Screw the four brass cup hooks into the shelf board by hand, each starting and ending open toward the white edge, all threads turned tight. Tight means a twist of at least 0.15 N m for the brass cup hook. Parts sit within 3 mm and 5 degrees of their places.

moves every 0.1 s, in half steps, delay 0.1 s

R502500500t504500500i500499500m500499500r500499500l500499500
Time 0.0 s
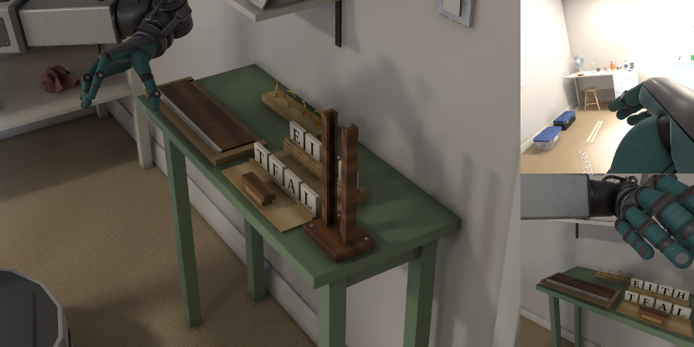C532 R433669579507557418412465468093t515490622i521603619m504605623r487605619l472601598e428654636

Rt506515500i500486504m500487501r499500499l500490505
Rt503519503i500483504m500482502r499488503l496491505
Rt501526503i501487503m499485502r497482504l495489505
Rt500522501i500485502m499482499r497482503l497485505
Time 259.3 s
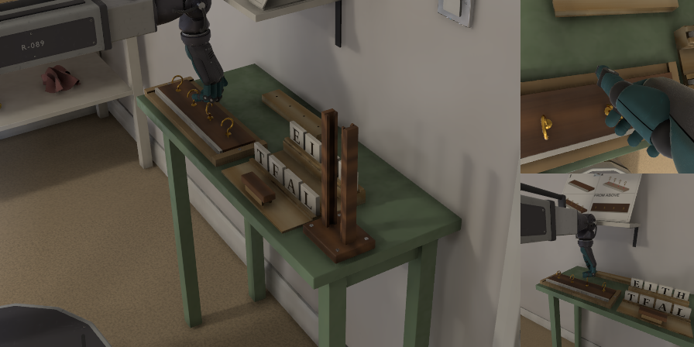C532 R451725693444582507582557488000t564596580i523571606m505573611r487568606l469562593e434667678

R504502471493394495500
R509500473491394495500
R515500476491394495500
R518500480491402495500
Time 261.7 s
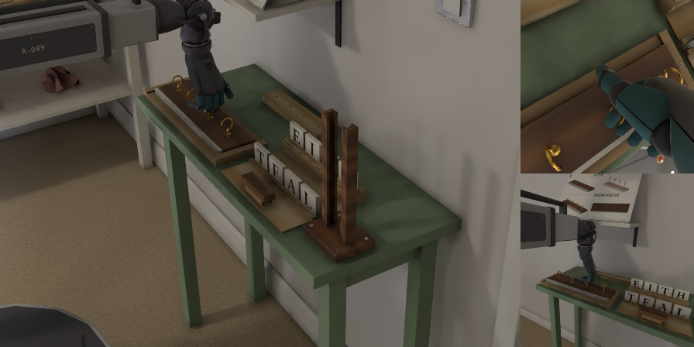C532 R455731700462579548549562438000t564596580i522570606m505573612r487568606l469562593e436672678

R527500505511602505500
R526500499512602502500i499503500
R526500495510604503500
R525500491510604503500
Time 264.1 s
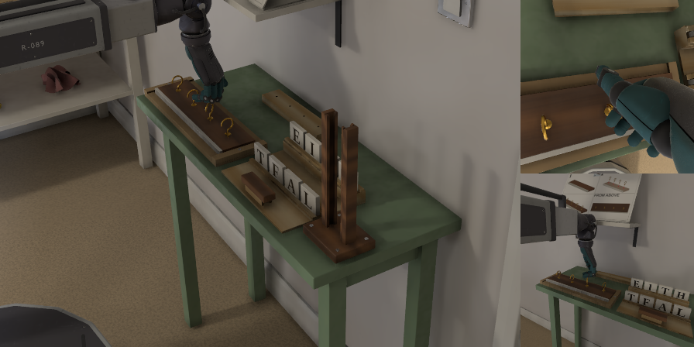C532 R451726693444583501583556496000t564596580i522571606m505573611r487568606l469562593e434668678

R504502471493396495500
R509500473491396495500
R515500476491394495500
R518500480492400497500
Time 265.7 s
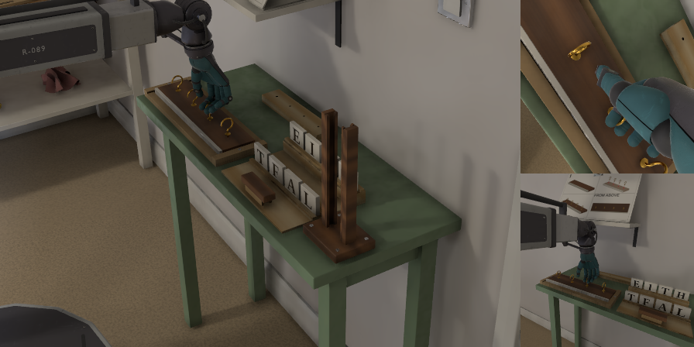C532 R453732686459583463570555546000t564596580i523570606m504573612r487568606l469562593e434673677

R495500525509602505500
R499500526507602505500
R505500526505602507500
R511500525505602507500i499501500
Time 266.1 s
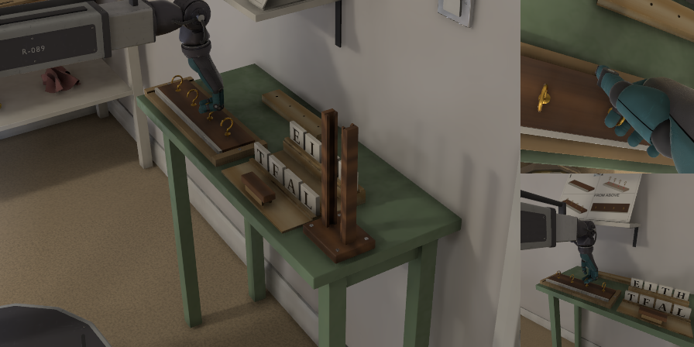C532 R451732693444583507582556488000t564596580i523570606m504573612r487568606l469562593e434673678

R517498522505602507500
R521498520507604509500i499502500
R524498515509604509500m501499500
R525500509509602507500
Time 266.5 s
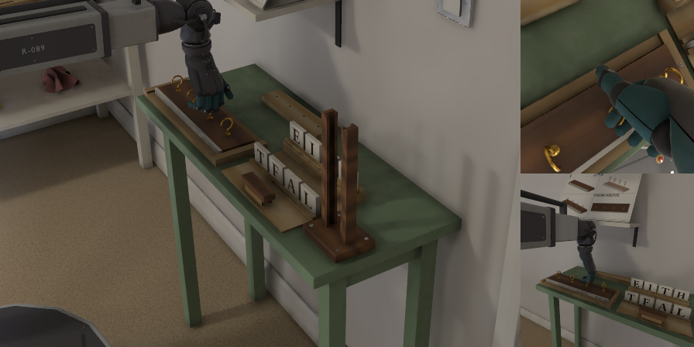C532 R455731700462579549549562438000t564596580i523569605m504574612r487568606l469562593e436673678

R527500505511602505500i499503501m502498500
R528500500510602503500
R528500495510602501500m502498499
R527500491510602501500i499504502
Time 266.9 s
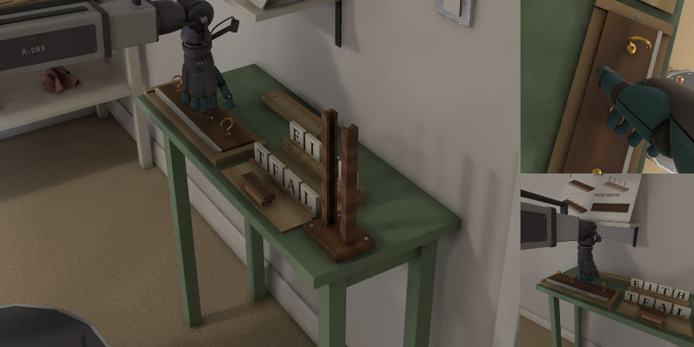C532 R462730701506574567493567426000t564596580i523569605m505574613r487568606l469562593e435673677

R524500485510604501500m501497498
R520502483508590501500
R509504493504530499500i499505501
R499502504500472498500
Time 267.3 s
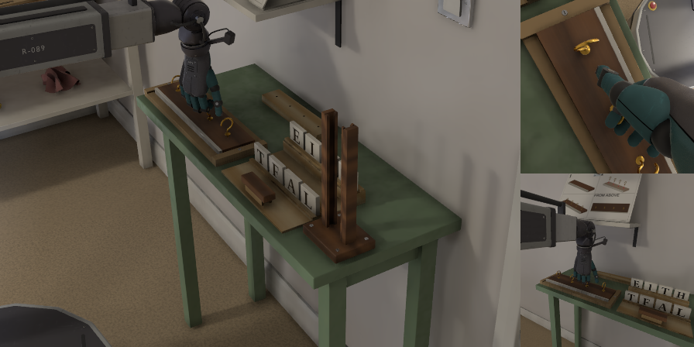C532 R467730698547571552450570449000t564596580i522569606m505574612r487568606l469562593e433673677

R497492504500466498500m501497499
R500478500i499504501
R502470498500496500500
R500472500500490500500i500499500
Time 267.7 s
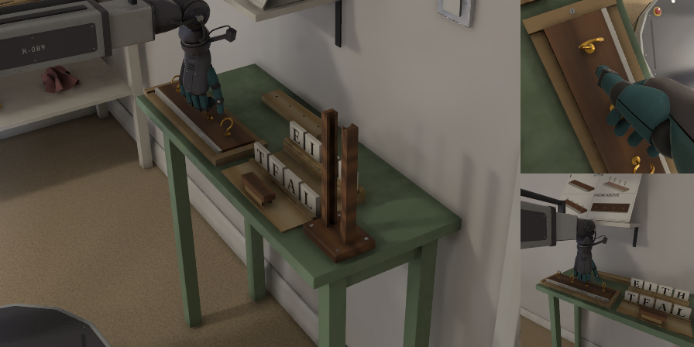C532 R466727699538571559459570441000t564596580i521574607m506571611r487568606l469562593e434670677

R493484505498454500500i501497499m499502500
R485498508494416499500m499502501
R481502506492398499500i501497499
R476502503490394499500
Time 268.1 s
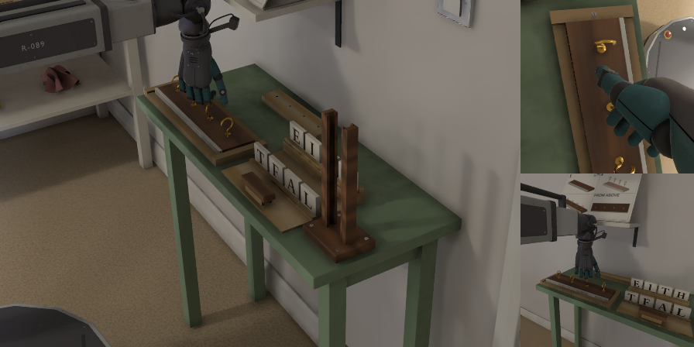C532 R463724701511573567488568427000t564596580i522572606m505572611r487568606l469562593e435668677

R475502497490394497500i500499500
R475504493492394497500
R476504487491394495500
R480502482493394493500
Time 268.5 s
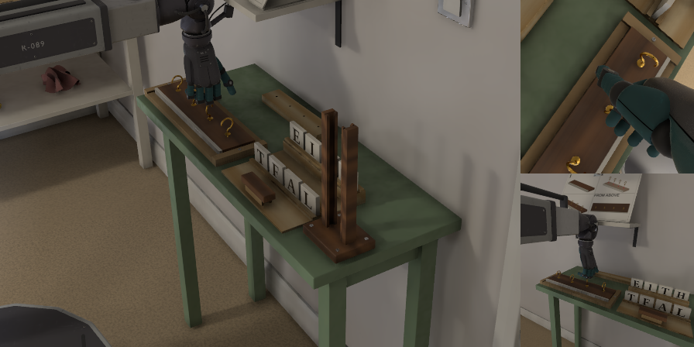C532 R455725700463578550546562437000t564596580i522570606m505573612r487568606l469562593e436668678

R483502478495394493500
R489502475495394493500
R494502472495394493500
R498502472495394495500
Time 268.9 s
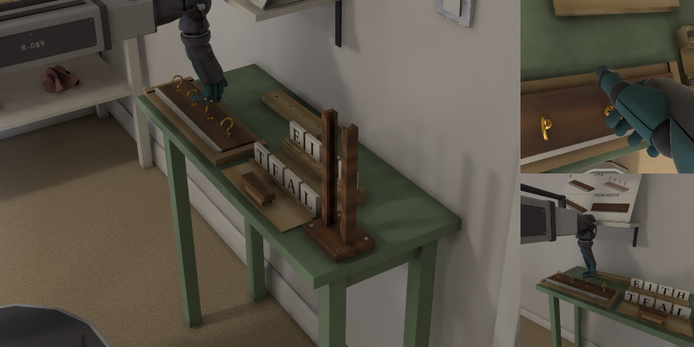C532 R451726694444583507582556488000t564596580i522570606m505573612r487568606l469562593e434668678

R502502471493394495500
R508500471491394495500
R515500474491394495500
R517500478491402495500
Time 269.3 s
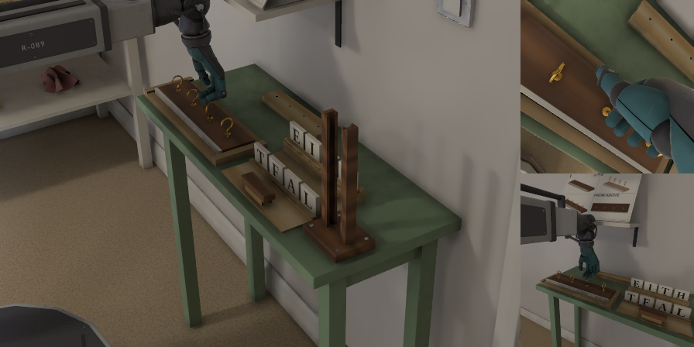C532 R453726686460584462569555548000t564596580i522570606m505573612r487568606l469562593e434668677

R512500486494438497500
hold
hold
hold
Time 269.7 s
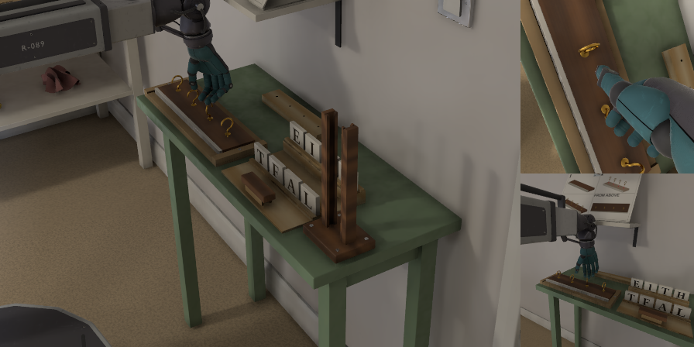C532 R455726683479582447548556568000t564596580i522570606m505573612r487568606l469562593e434668677

R502512500
R502524500
R500528498
R500526500502506500500
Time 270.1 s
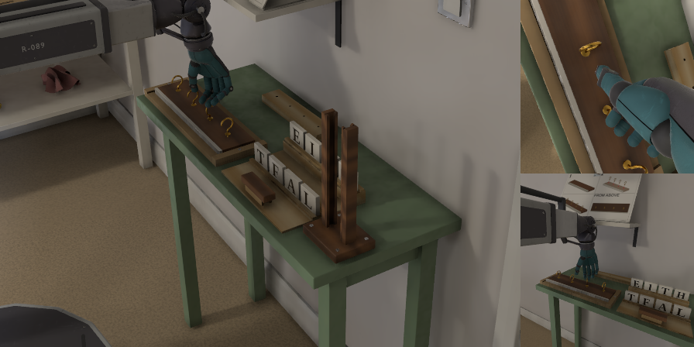C532 R455729684479582447548556568000t564596580i522570606m505573612r487568606l469562593e434671677

R495516507504542501500
R488506514507580505500
R486502520509598505500m500501500
R491502521509602505500
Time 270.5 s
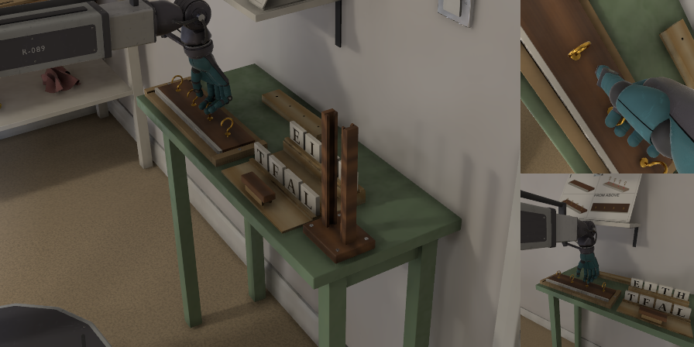C532 R453732686459583463570555546000t564596580i523570606m504573612r487568606l469562593e434673677

R495500523509602505500
R501500524507602505500i499501501m501500500
R507500525505602507500i499502501m502500500
R511498525505602507500
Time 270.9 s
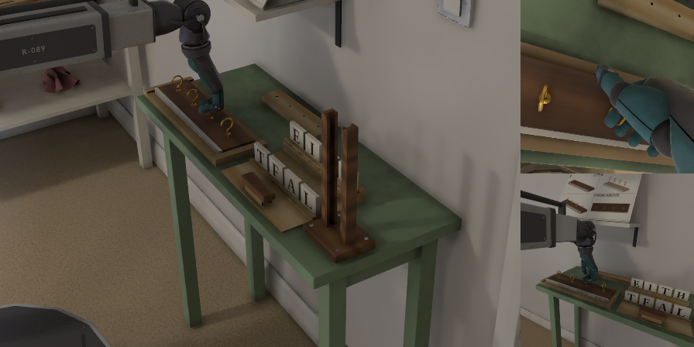C532 R451732693444583506582556489000t564596580i523570606m504573612r487568606l469562593e434673678

R515498520505604507500
R520500518507604509500
R524500513509602509500i498502500
R525498509511602507500
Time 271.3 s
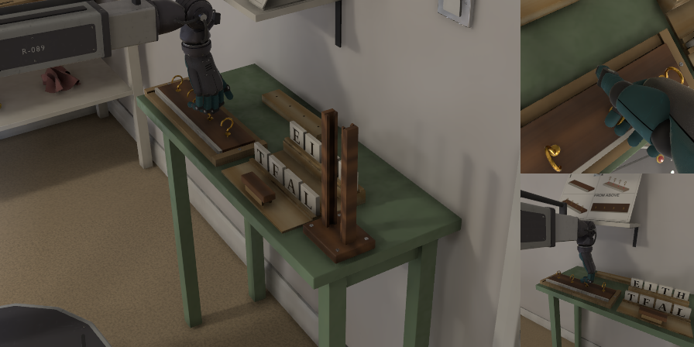C532 R456731700466578552543562434000t564596580i523570606m505573612r487568606l469562593e436673678

R527500505511602505500
R528500498510604503500
R527500493510604501500
R525500489510604501500m501499499
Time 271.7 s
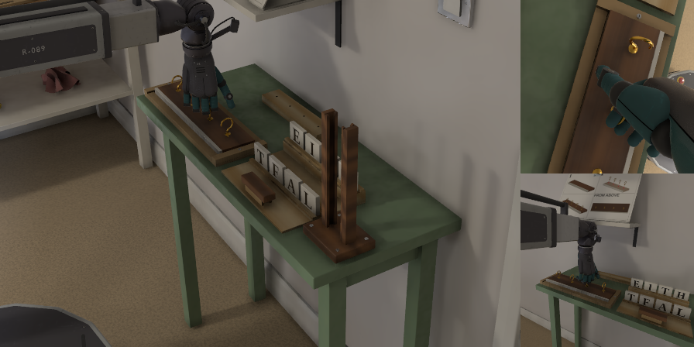C532 R462731701507574567493567426000t564596580i522570605m505574612r487568606l469562593e435673677

R522500485510602503500i499503501m501498499
R518500484508592503500
R507502493502532500500
R497500504500472498500i499504502
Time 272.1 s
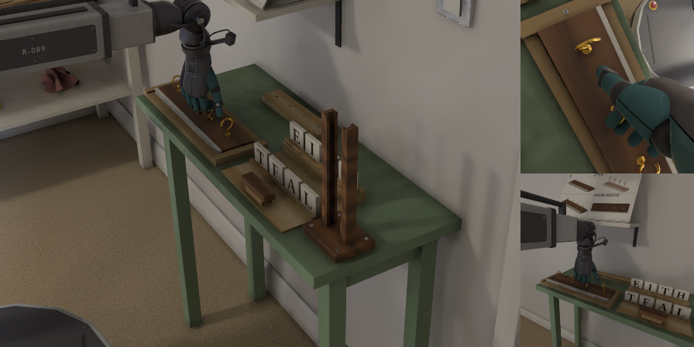C532 R468730698547571552449570450000t564596580i522570605m505574612r487568606l469562593e434673677

R495490505500466498500
R500478500500484500500i500503501m501498499
R502470500500496500500
R500472500500492500500i501499499
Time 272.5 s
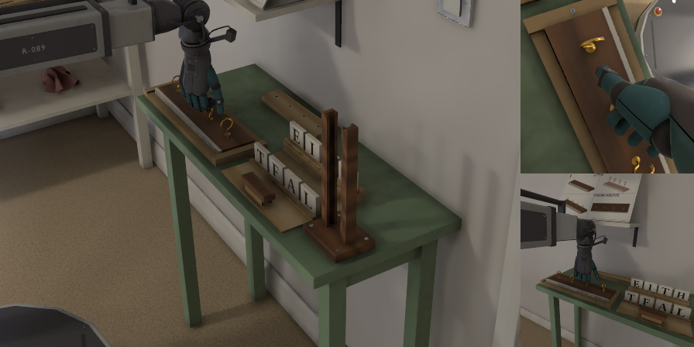C532 R466727699537571559460570441000t564596580i521573607m506572611r487568606l469562593e434670677

R492484503498456498500i501497499m499501500
R485498508494416499500m499501501
R479502507492398499500
R476502503490396499500
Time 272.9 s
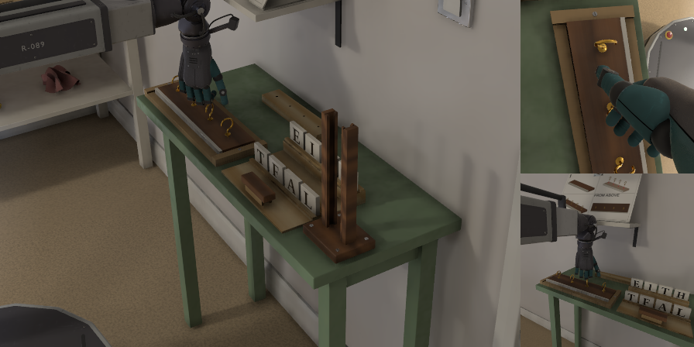C532 R463725701511573567488568428000t564596580i522571606m505572611r487568606l469562593e435668677

R475502497490394499500
R475504493490394497500
R476504487491394495500
R480502482493394493500
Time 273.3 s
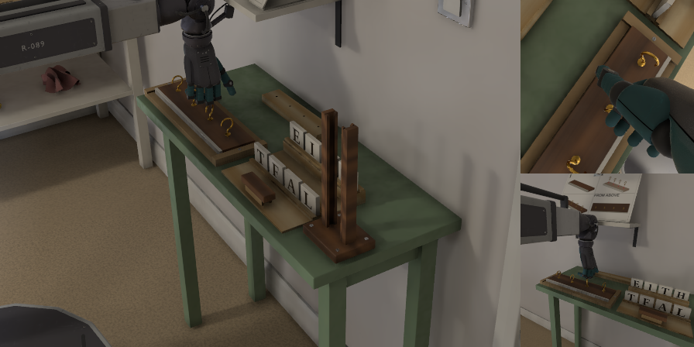C532 R455725700463578550546562437000t564596580i522571606m505572612r487568606l469562593e436668678

R485502478495394493500
R489502475495394493500
R493502473495394493500
R496502472495394495500
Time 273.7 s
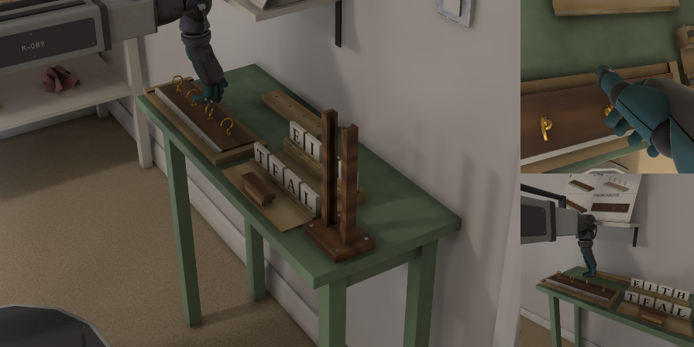C532 R451726693444583501583556496000t564596580i522571606m505572612r487568606l469562593e434668678

R504502471493394495500
R511500472491394495500
R515500474491394495500
R515500478491402495500
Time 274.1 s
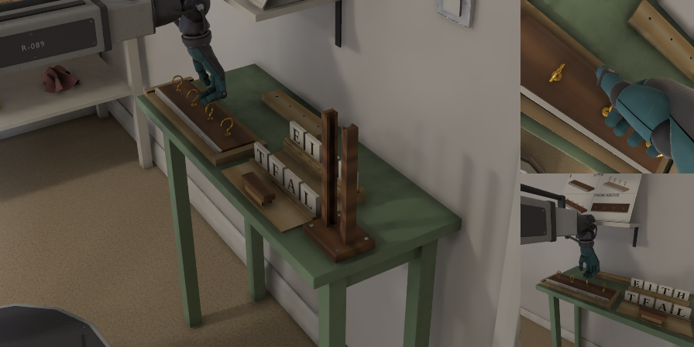C532 R453726686460583462569555548000t564596580i522571606m505572612r487568606l469562593e434668677

R512500486494440497500
R505500495498478500500
hold
hold
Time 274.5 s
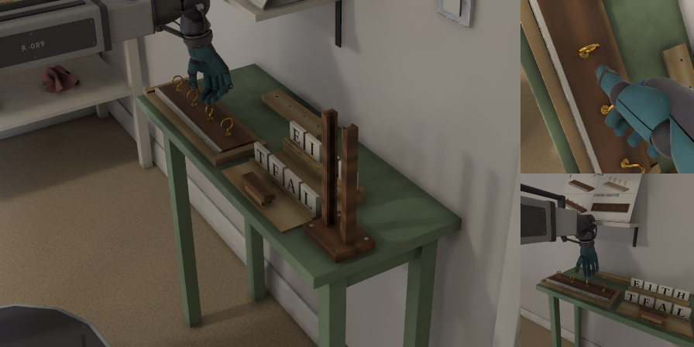C532 R455726684479582447547556568000t564596580i522571606m505572612r487568606l469562593e434668677

R502512498
R502524498
R502528498
R500526500502506500500
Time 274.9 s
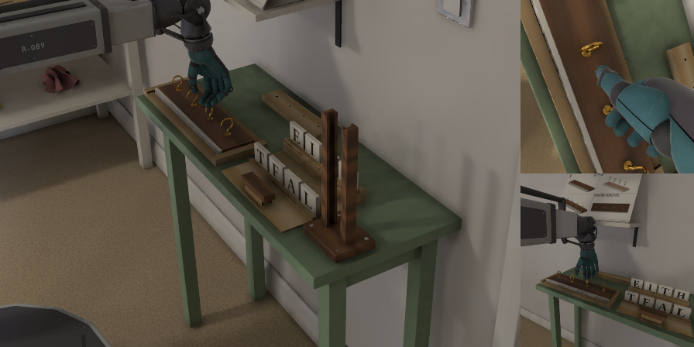C532 R455730683479582447547556568000t564596580i522571606m505572612r487568606l469562593e434671677

R493518509504542501500m500501500
R486508516507580505500
R486500520509598505500
R491500521509602505500m500501500
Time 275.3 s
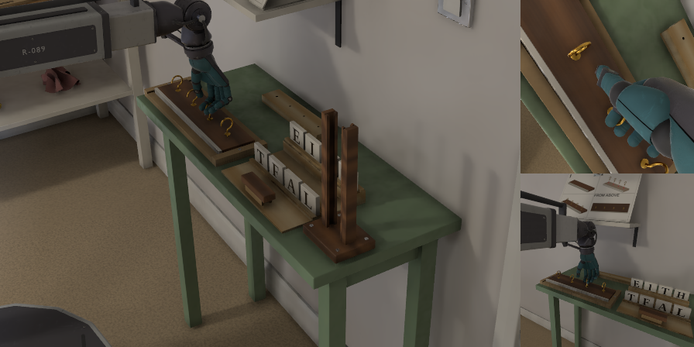C532 R453733686459583463570555546000t564596580i523570606m504572612r487568606l469562593e434673677

R495500525509602505500
R501500526507602505500
R507498525505602507500i499501500
R511498525505602507500
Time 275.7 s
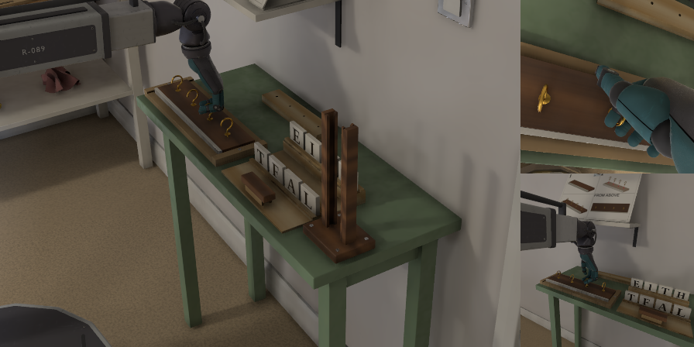C532 R451732693444583507582556488000t564596580i523570606m504573611r487568606l469562593e434673678

R517498522505602507500m502501501
R521498520507602507500i498502500
R524498513509602507500m502500500
R525500509509602507500i498502501
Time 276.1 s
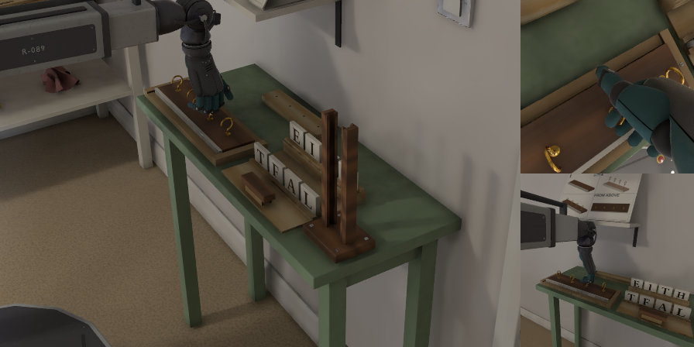C532 R455731700462579548549561439000t564596580i523570605m504574612r487568606l469562593e436673678

R529500504511604505500
R528500500510604503500m502499499
R528500495512604502500
R525500491510602501500m502498499
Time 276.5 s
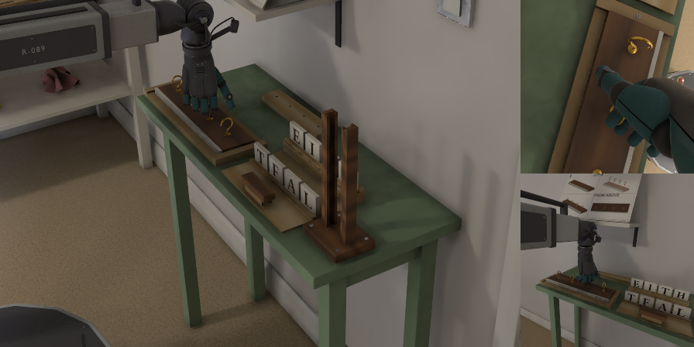C532 R462731701507574566493567426000t564596580i522570606m505574612r487568606l469562593e435673677

R524500485510602501500i499503501
R520502485508592501500
R509502493504532501500m501497499
R499502504500472498500i500504502
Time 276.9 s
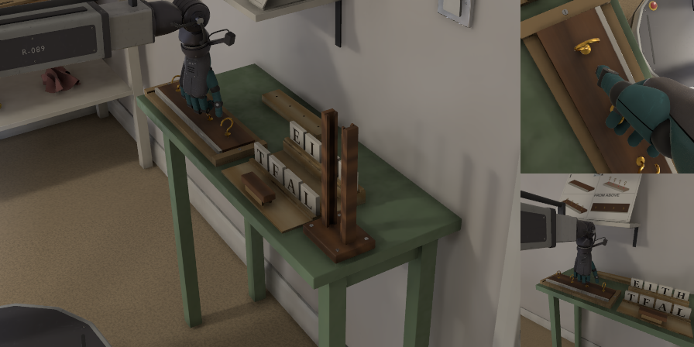C532 R467730698547571552449570449000t564596580i522569605m505574612r487568606l469562593e434673677

R497490504500464498500
R500476500
R502470498i500501500m500498499
R500474500500492500500i500499499
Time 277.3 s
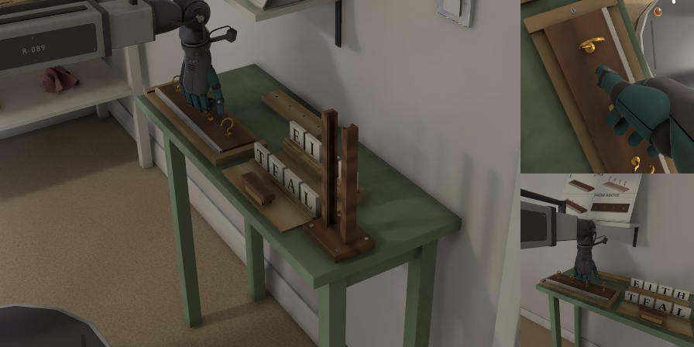C532 R466727699538571559460570441000t564596580i522573607m506572611r487568606l469562593e434670676

R493486505498456498500i500498499m499501500
R485496508494416499500
R478502505492396499500m499502501
R476502503490394499500i501499500
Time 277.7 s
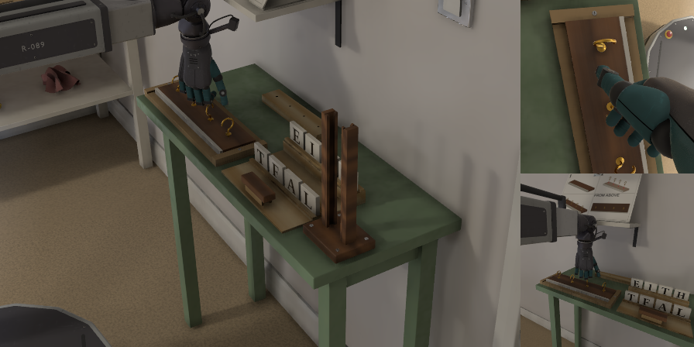C532 R463725701511573567488568428000t564596580i522572606m505572611r487568606l469562593e435668677

R475502497490394499500
R475502493490394497500
R476504487491394495500
R480504482493394493500
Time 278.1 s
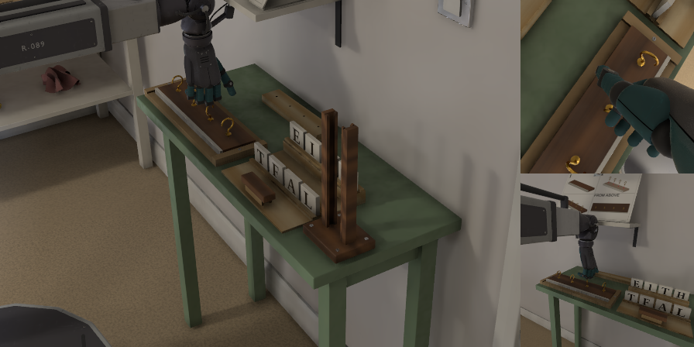C532 R455725700463578550546562437000t564596580i523571606m505573612r487568606l469562593e436668678

R485502478495394493500
R487502475495394493500
R493502473495394493500
R498502472495394495500
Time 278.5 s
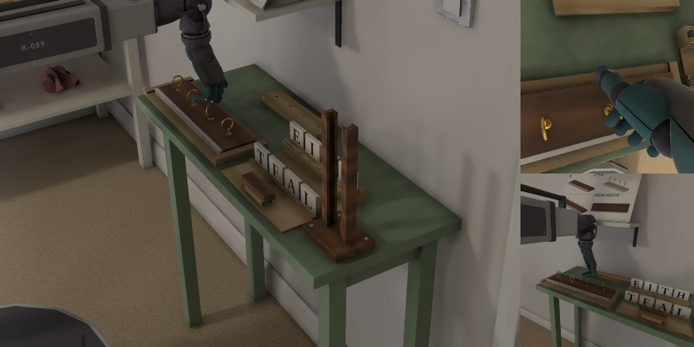C532 R451726694444582507582557488000t564596580i523571606m505573612r487568606l469562593e434668678

R504502471493394495500
R509500473491394495500
R515500476491394495500
R517500478492402497500
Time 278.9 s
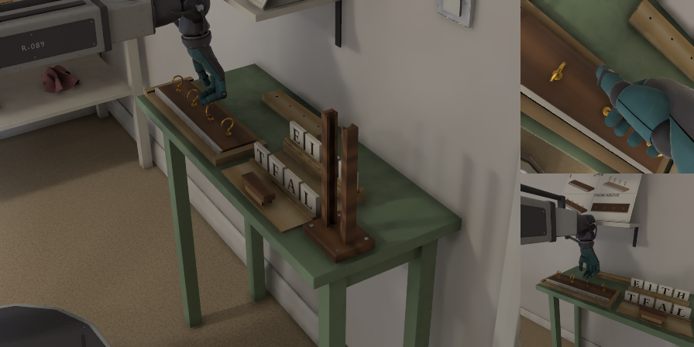C532 R453726686460583462569555548000t564596580i523571606m505573612r487568606l469562593e434668677

R512500486494440499500
R505500495498478498500
R502500498
hold
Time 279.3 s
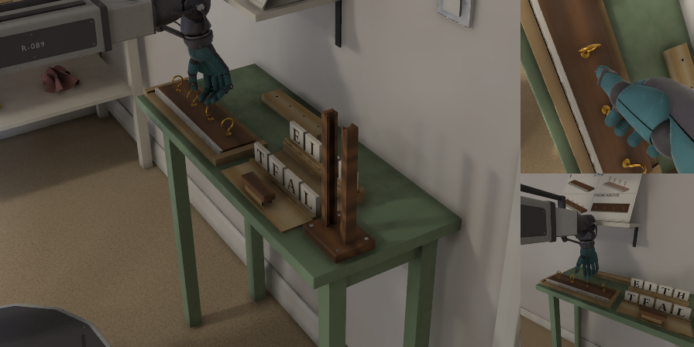C532 R455726684479582447547556568000t564596580i523571606m505573612r487568606l469562593e434668677

R502502498
R502512498
R502524500
R502528500
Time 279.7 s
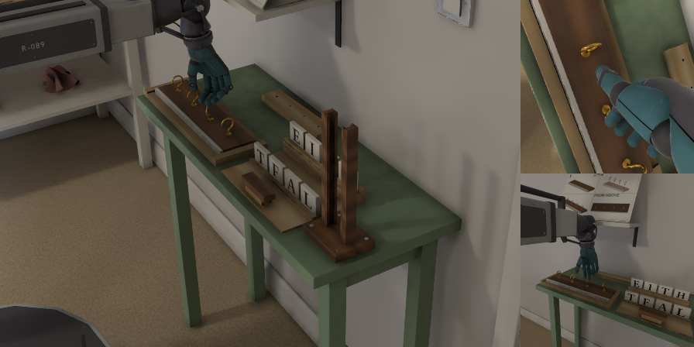C532 R455728683479582447548556568000t564596580i523571606m505573612r487568606l469562593e434671677

R500526500502506500500
R493516507504542503500
R486506514509580505500
R486500520509598505500
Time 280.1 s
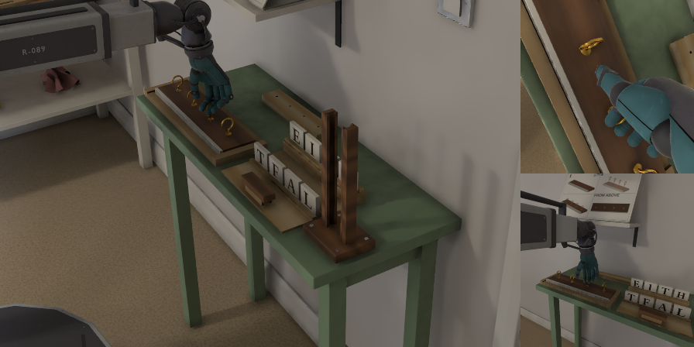C532 R454733685467583455561555557000t564596580i523571606m504573612r487568606l469562593e434673677

R491500521509602505500m501500500
R497500525509602505500i499500499
R501500526507602505500
R505498526505602505500
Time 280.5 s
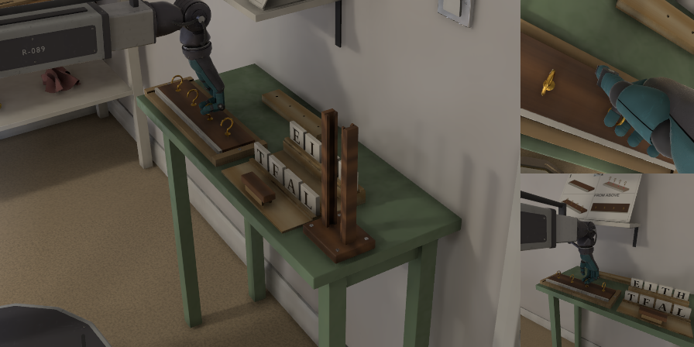C532 R451733692445583496583556504000t564596580i524570606m504573612r487568606l469562593e434673677

R511498525505602507500m502500500
R517498522505602509500i498501500
R520498518507602509500i498502501
R524500513509602507500
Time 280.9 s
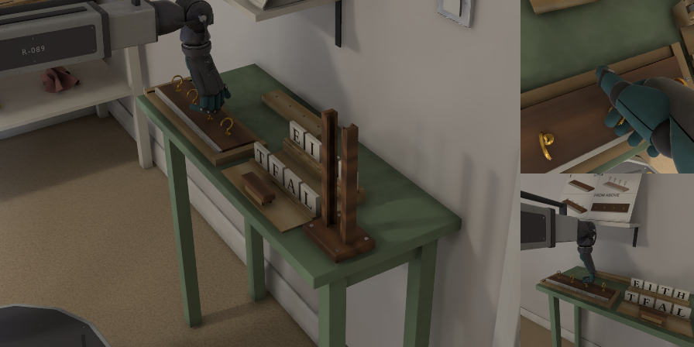C532 R453732698454580539560560448000t564596580i523570605m505574612r487568606l469562593e436673678

R525500509509602505500i498502501m501499499
R527498503511602505500
R528500498510602503500m501498499
R528500495510602503500i499503501
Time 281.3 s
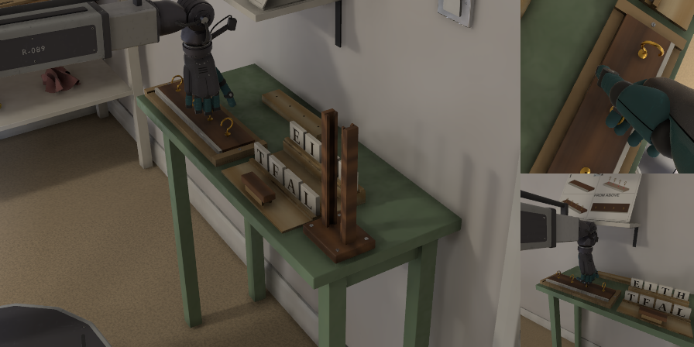C532 R460731701494575566508566425000t564596580i522570605m505574612r487568606l469562593e435673677

R525500491510604501500
R522500485508604501500i499503502
R520500483508592501500
R509502493504532499500i499504502
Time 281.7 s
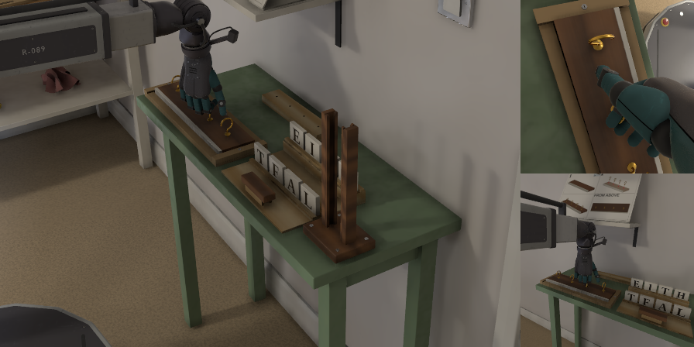C532 R467731699542572556455570444000t564596580i522570606m505574612r487568606l469562593e433673677

R497502504500472498500
R497490504498464498500i500503501m501497499
R500476500i500502500
R502472500
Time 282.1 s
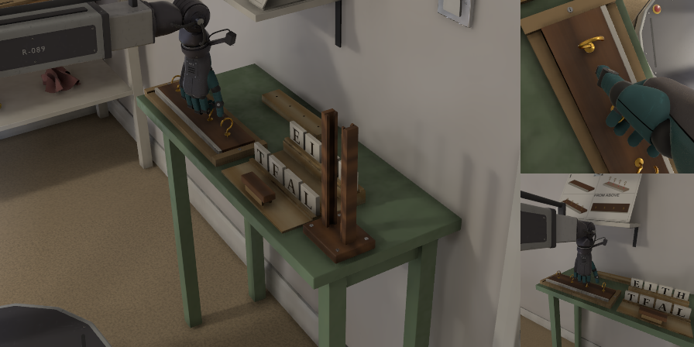C532 R466729699538571559460570441000t564596580i522573607m505572612r487568606l469562593e434671677

R500474500500492500500i501499499
R492484503498456500500i501498499m499501500
R483496508494416501500m499502500
R479502507492398501500
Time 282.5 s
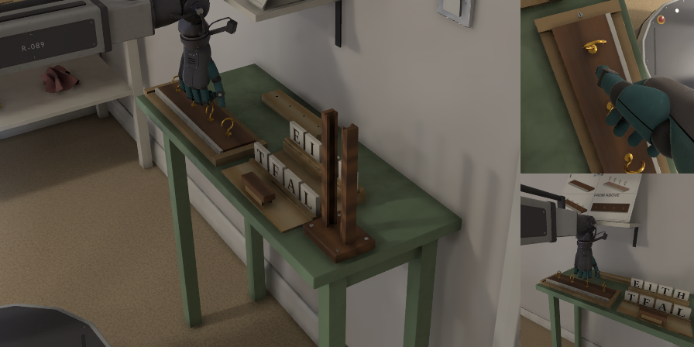C532 R464725700524572565474569432000t564596580i522572606m505571611r487568606l469562593e435668677

R476504503492394499500i500499500
R475504497490394497500
R475502493489394495500
R478502487491394495500
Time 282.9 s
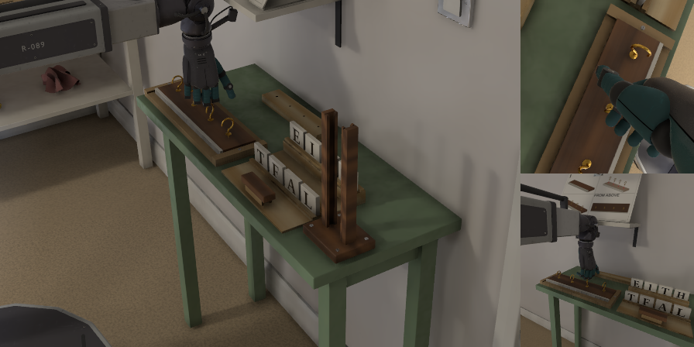C532 R457726701474577558532563430000t564596580i522571606m505573611r487568606l469562593e436668678

R480504482493392493500
R483504478495394493500
R487502475495394493500
R494502472495394493500
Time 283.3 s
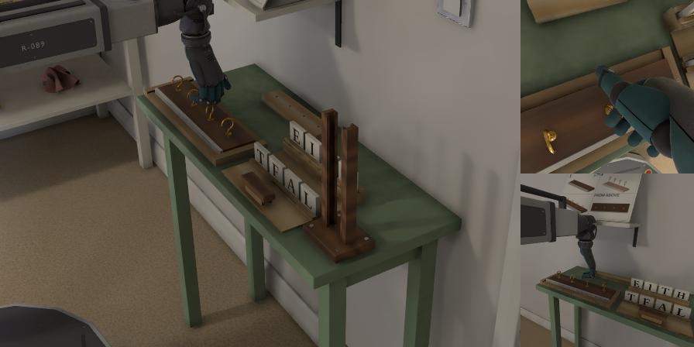C532 R452726695445582519577558473000t564596580i522571606m505573611r487568606l469562593e434668678

R498500472495394495500
R504500471493394495500
R509500473491394495500
R515500474489394495500
